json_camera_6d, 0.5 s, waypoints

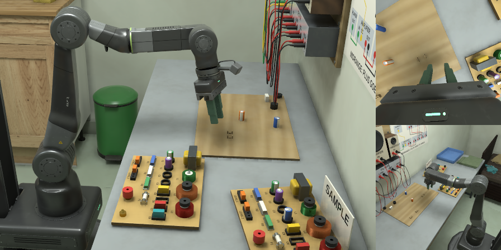R 83 -23 1445, 19 91 36, -42 41 -81, 30. Base. Camera 735, 1 -89 -46
{"arm": {"position": [0.083, -0.023, 1.445], "rotation": [0.889, 0.001, -0.458, -0.419, 0.409, -0.811], "gripper": 0.030}, "base": [0.000, 0.000, 0.000]}

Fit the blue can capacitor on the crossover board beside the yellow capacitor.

{"arm": {"position": [0.187, -0.062, 1.532], "rotation": [0.712, -0.557, -0.427, -0.176, 0.447, -0.877], "gripper": 0.030}, "base": [0.000, 0.000, 0.000]}
